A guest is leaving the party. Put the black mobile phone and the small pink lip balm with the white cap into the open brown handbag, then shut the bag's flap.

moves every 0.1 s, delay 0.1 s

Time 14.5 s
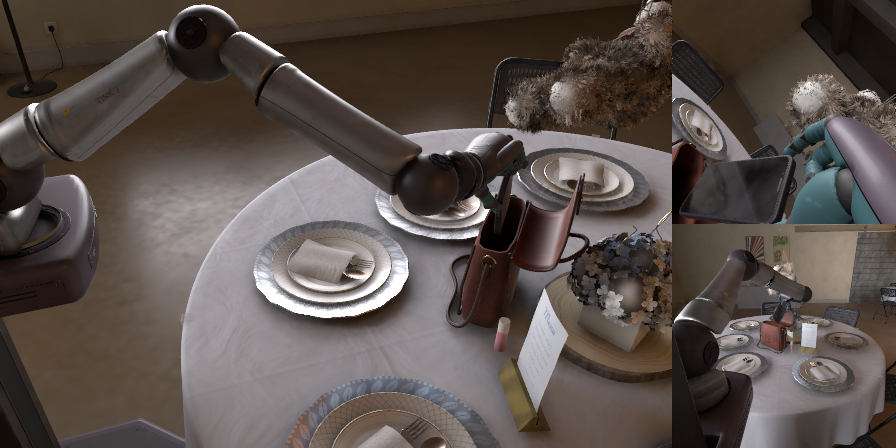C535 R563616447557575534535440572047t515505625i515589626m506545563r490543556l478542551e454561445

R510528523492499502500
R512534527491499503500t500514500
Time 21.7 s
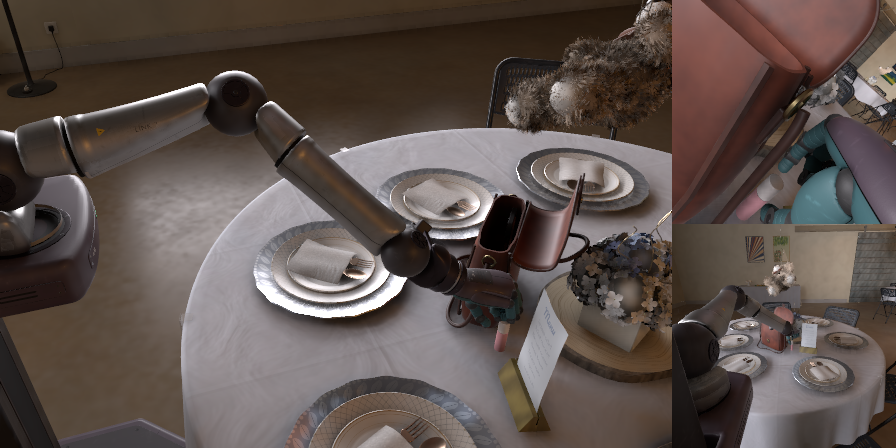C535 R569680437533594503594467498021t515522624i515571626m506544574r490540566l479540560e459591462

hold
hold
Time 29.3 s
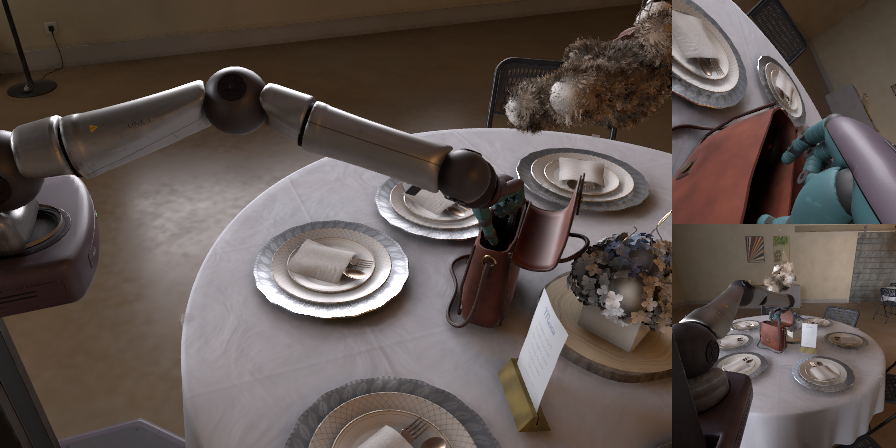C535 R569648464535593508541477588037t514511624i515583625m507544574r490541566l478539559e460583454

R505475463509529501500
R505476462509530501500
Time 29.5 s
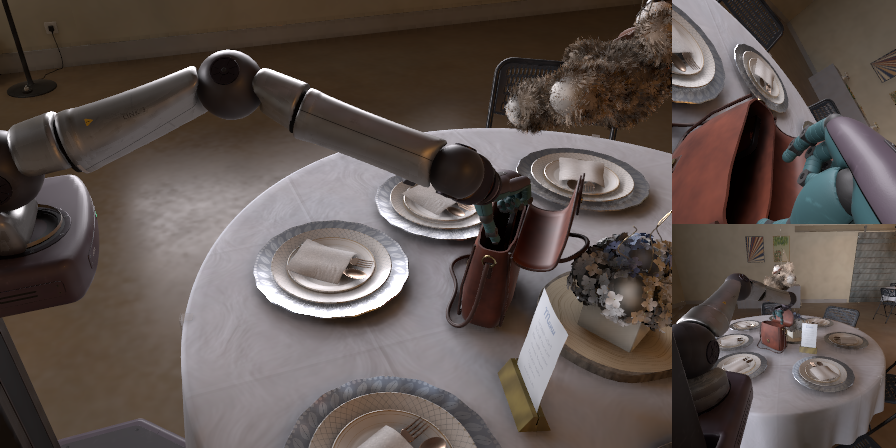C535 R570642457535593508557472577040t515509625i515584625m507544574r490541566l478539559e458576456

R505475463510530501500
R505475462510530501500
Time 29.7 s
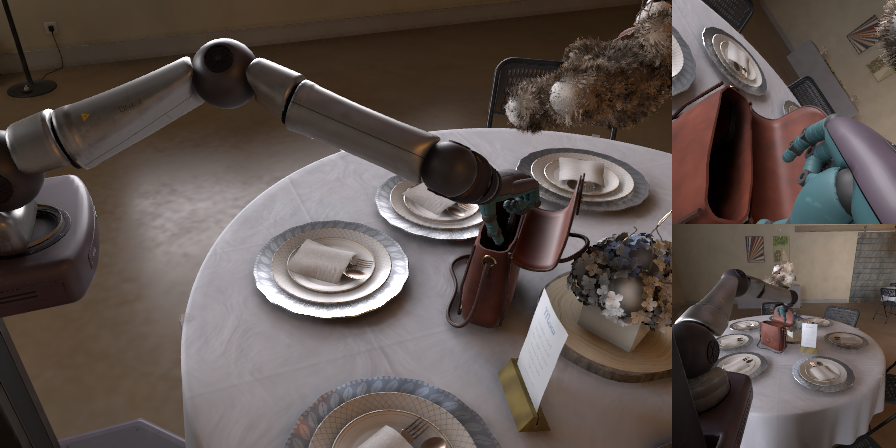C535 R571638451536593507570469565040t515509625i515584625m507544574r490541566l478539559e456572457

R506476462510529501500
R510477464509529501500e496493503
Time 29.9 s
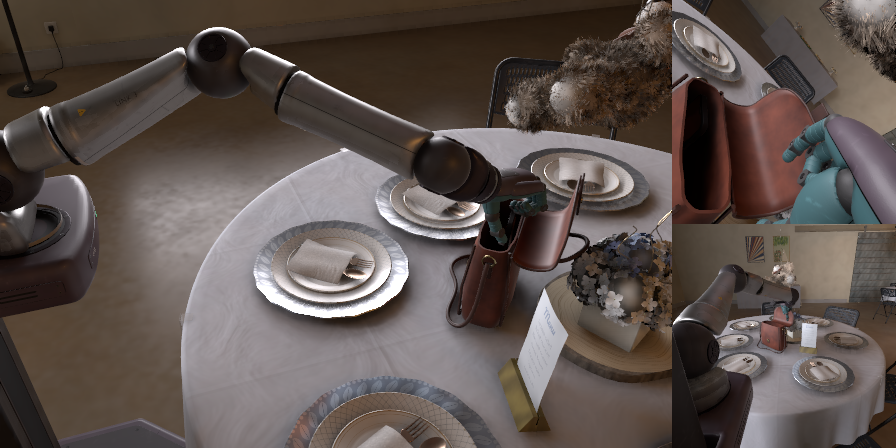C535 R572635446536593506577466554040t515509625i515584625m507544574r490541566l478539559e456571457

R516481468509529501500e500503503
R524488478508527501500
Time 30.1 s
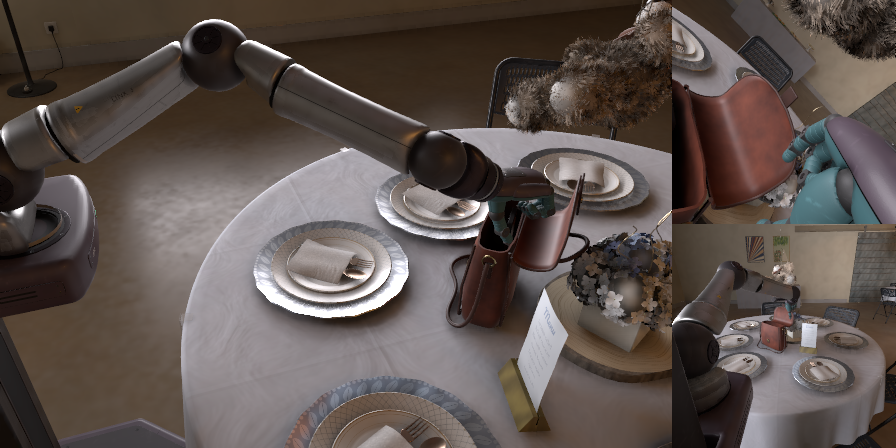C535 R574631440537593505585464538040t515509625i515584625m507544574r490541566l478539559e455569457

R531499490507523500500
R531509504505517500500
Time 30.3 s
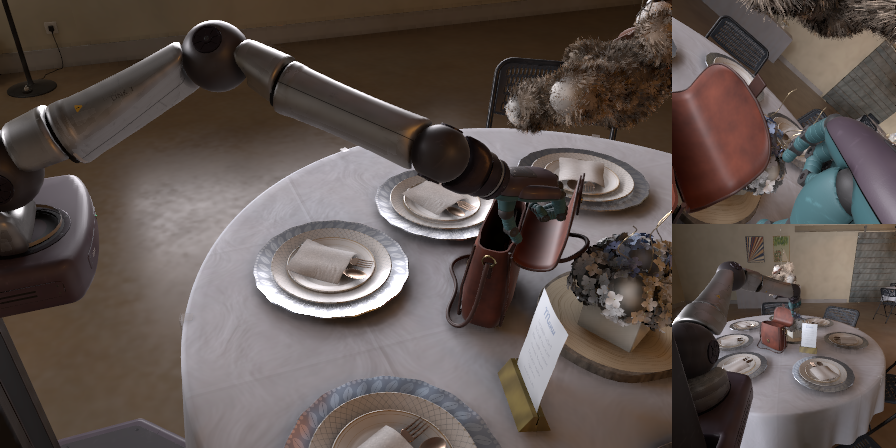C535 R577629435536593504591464522040t515509625i515584625m507544574r490541566l478539559e455570458

R524518515
R516521521502505499500
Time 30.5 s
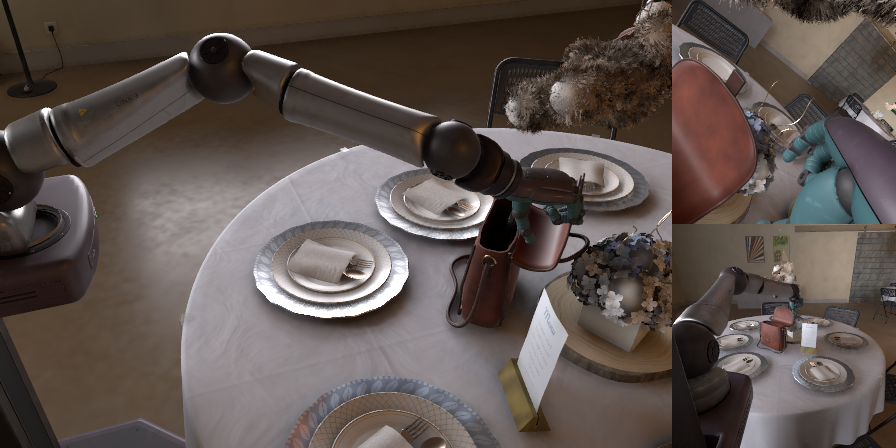C535 R584630435536593503593464509040t515509625i515584625m507544574r490541566l478539559e458578457

R510520522
R506516518
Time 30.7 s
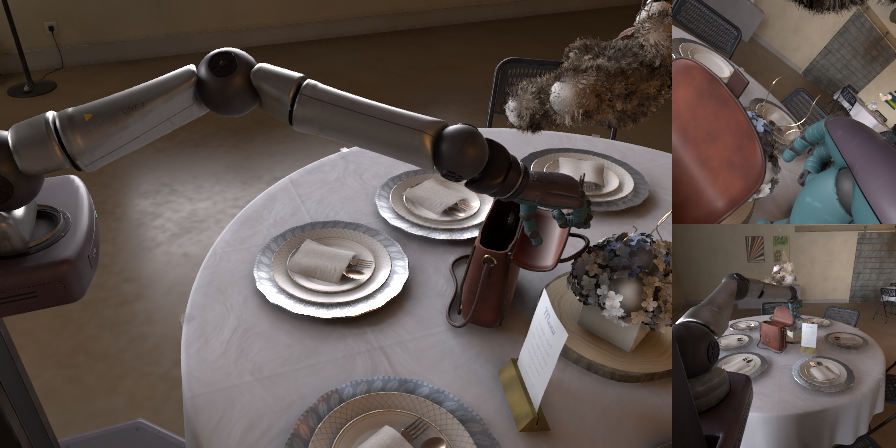C535 R587634439537593503593463506040t515509625i515584625m507544574r490541566l478539559e459581458

R502509511500500500500
hold
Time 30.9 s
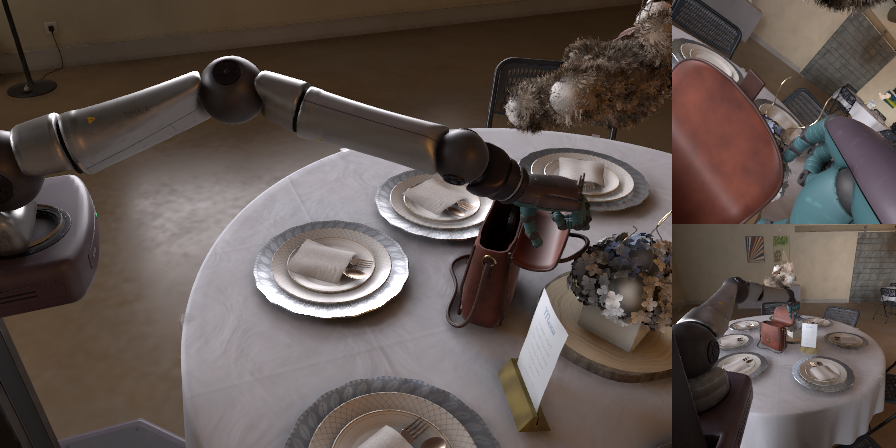C535 R588636441537593503593463506040t515509625i515584625m507544574r490541566l478539559e459583458

hold
hold
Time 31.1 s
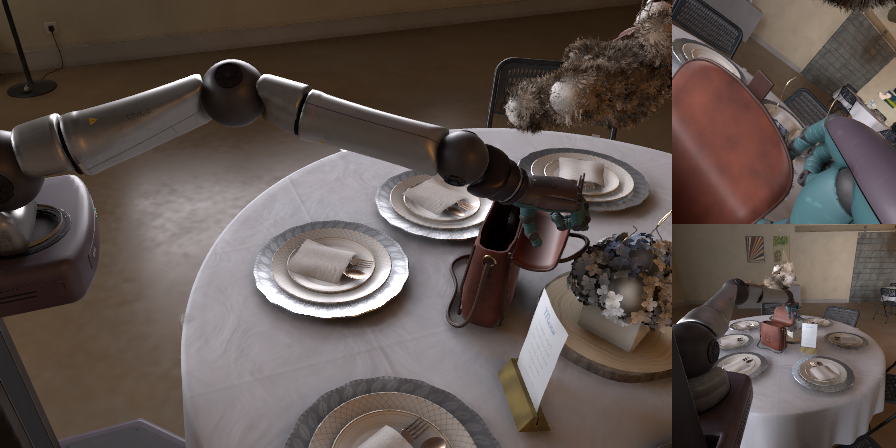C535 R588637443537593503593463506040t515509625i515584625m507544574r490541566l478539559e459584458

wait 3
R498500499
hold
hold
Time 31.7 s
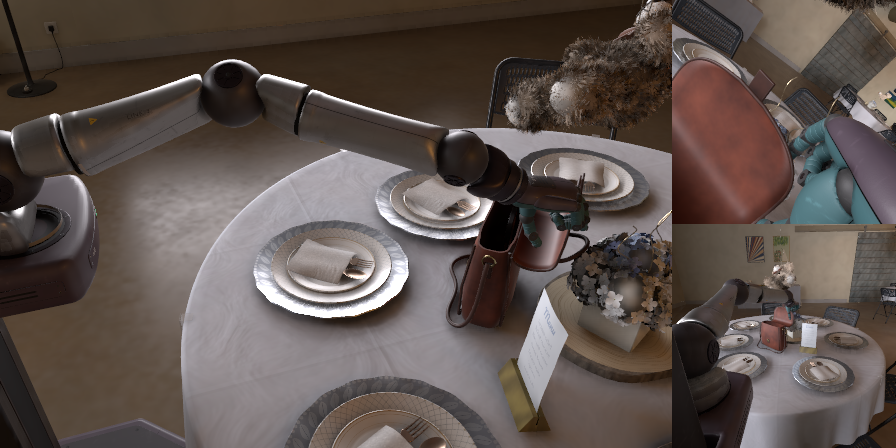C535 R588638443537593503593463506040t515509625i515584625m507544574r490541566l478539559e459584458

R499499499
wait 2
R493499503
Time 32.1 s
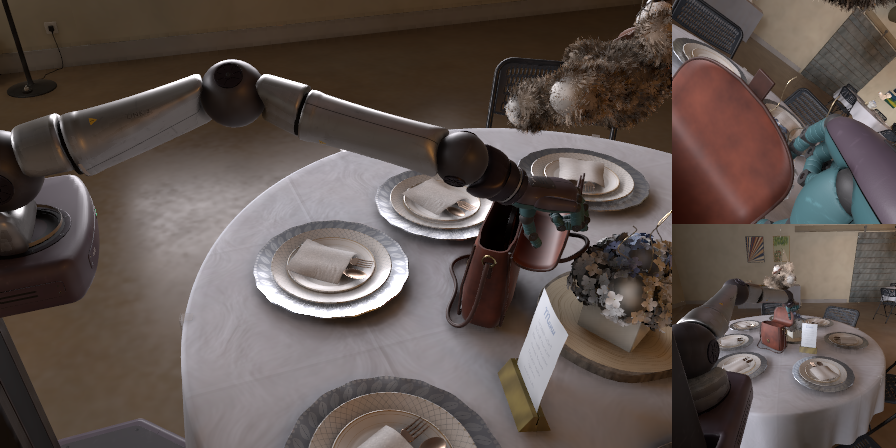C535 R588638443537593503593463506040t515509625i515584625m507544574r490541566l478539559e459584458

R488498508
R485494510
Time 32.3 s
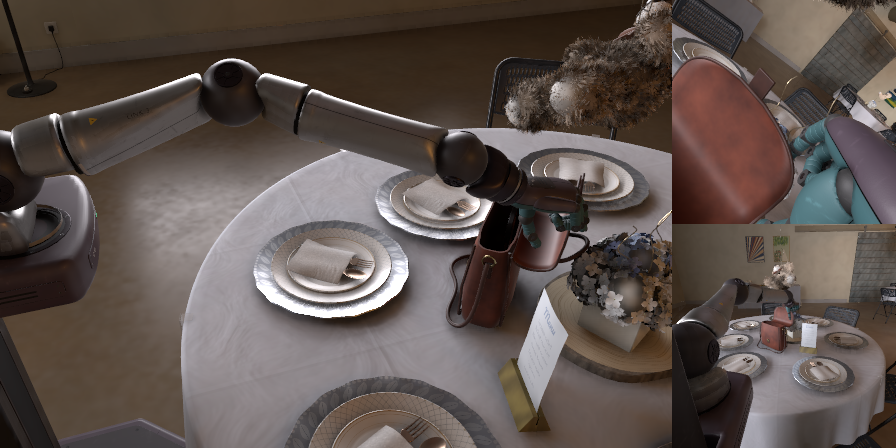C535 R587638443537593503593463506040t515509625i515584625m507544574r490541566l478539559e458582460

R484489509e490487517
R483487507
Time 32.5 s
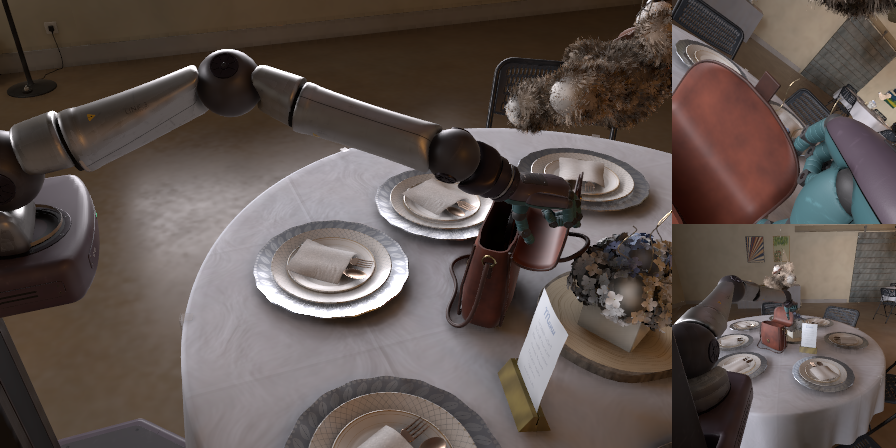C535 R584636445537593503593463506041t515509625i515585625m507544574r490541566l478539559e457579462

R482485507
R480484508i501499500
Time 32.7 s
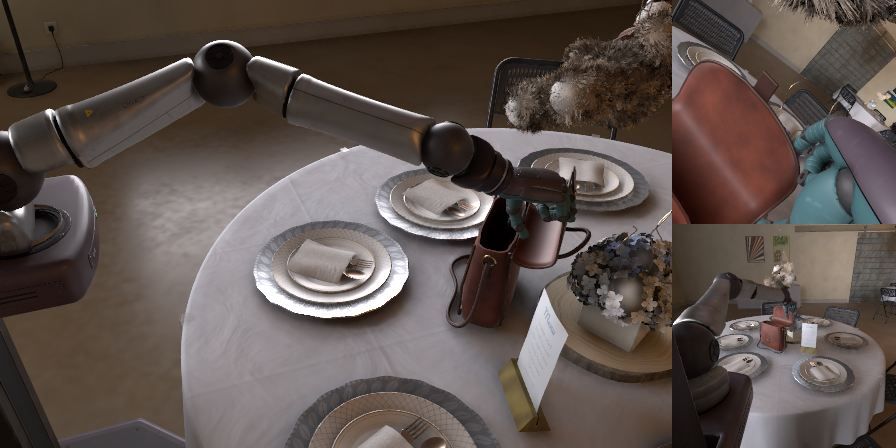C535 R582634446537593503593463506041t515509625i514585625m507544574r490541566l478539559e454577465

R478484509i501498500
R475485510
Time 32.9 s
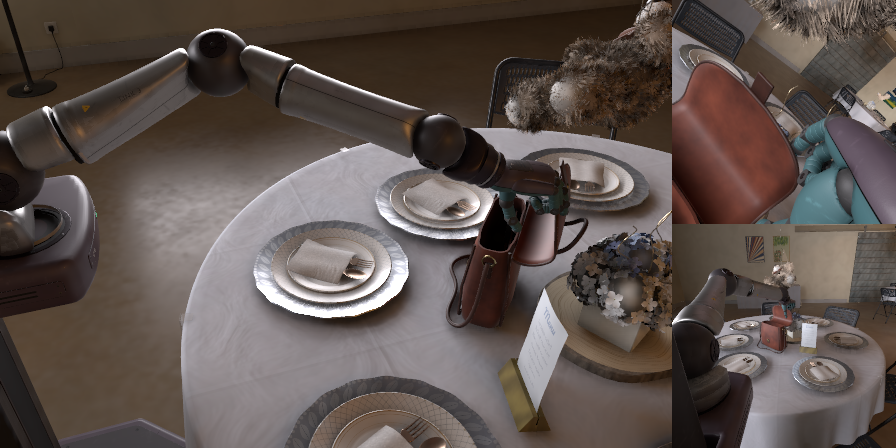C535 R578631448537593503593463506040t515509625i515585625m507544574r490541566l478539559e452573468

R471486512
R467488513
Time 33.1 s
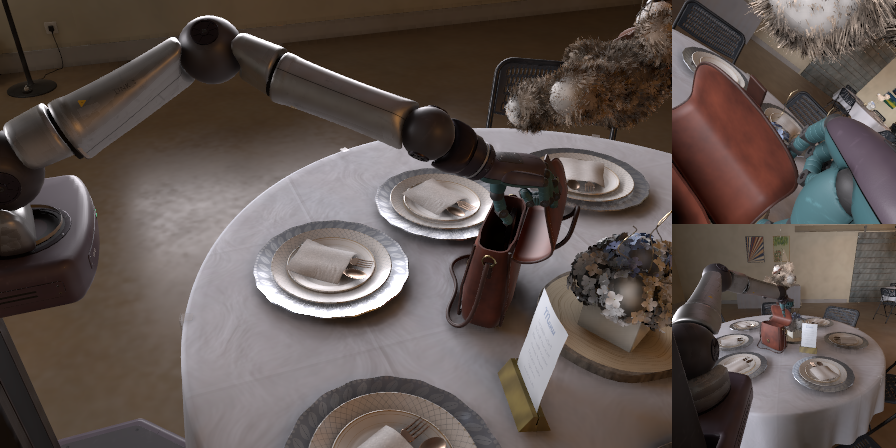C535 R574629450537593503593463506040t515509625i515584625m507544574r490541566l478539559e449569471

R463492514e474476522
R461497515
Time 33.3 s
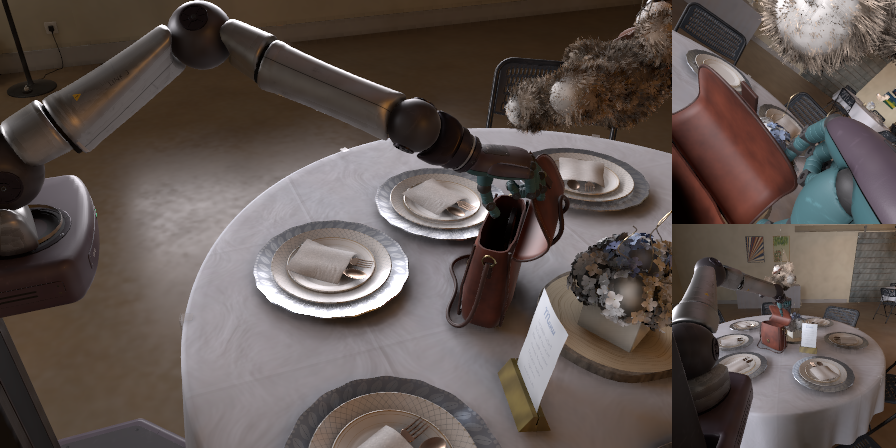C535 R570628452537593503593463506040t515509625i515584625m507544574r490541566l478539559e446566472

R461502515
R461508515
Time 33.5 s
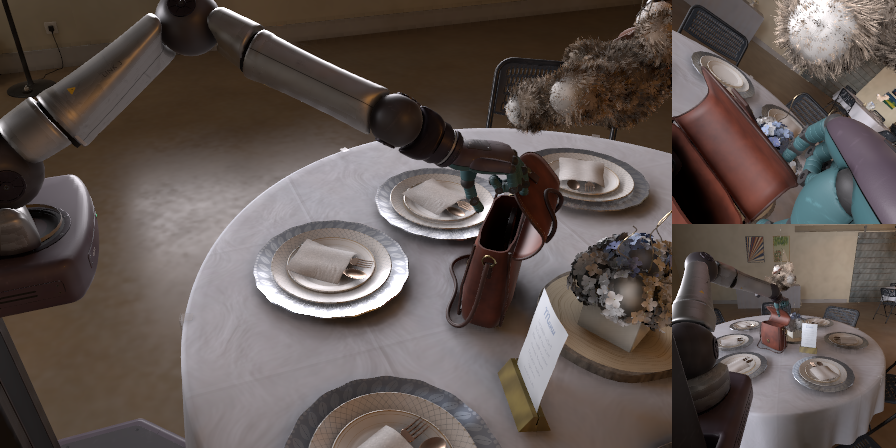C535 R562627455537593503593463506040t515509625i515584625m507544574r490541566l478539559e440561478

R462513515
R464518515i499500500
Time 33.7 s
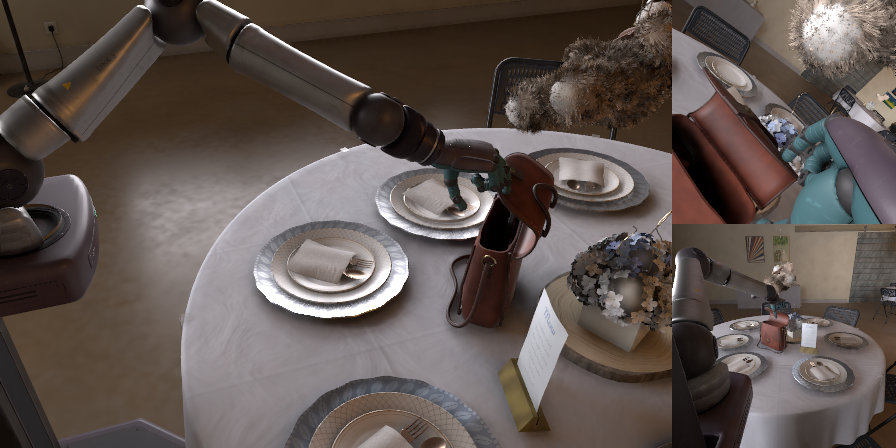C535 R556629458537593503593463506040t515509625i515584625m507544574r490541566l478539559e435559482

R466522514
R470527512
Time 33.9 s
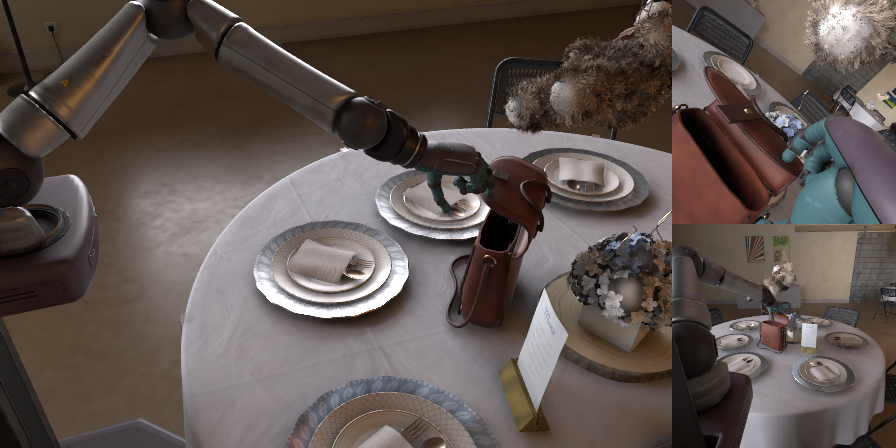C535 R552632460537593503593463506040t515509625i515584625m507544574r490541566l478539559e433559484

R472530510
R476533508
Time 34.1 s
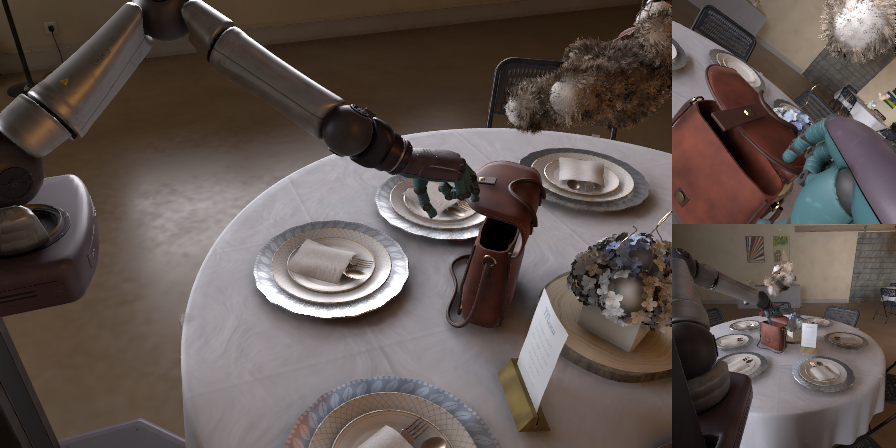C535 R547636462537593503593463506040t515509625i514584625m507544574r490541566l478539559e430560488

R480535507
R485534505
